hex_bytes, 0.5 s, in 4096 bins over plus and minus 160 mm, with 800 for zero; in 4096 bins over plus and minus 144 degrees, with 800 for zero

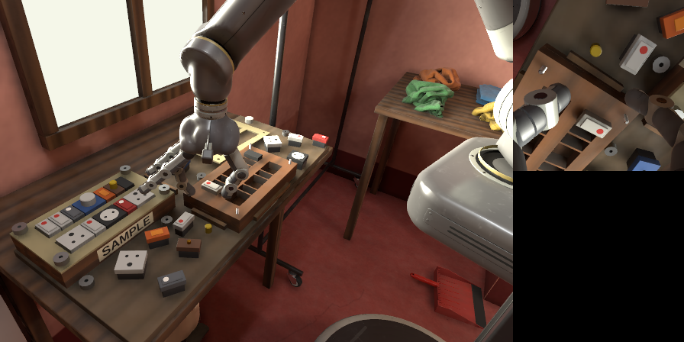R -72 449 581, -4 100 0, -100 -4 -2, 54, tips 0 -40 176, 30 125 157, 0 37 178, -30 125 157. Camera 566, 4 57 82, 100 -7 0

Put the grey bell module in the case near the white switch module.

ECF9E88548008046F9A49800800800800800800800800800800800800
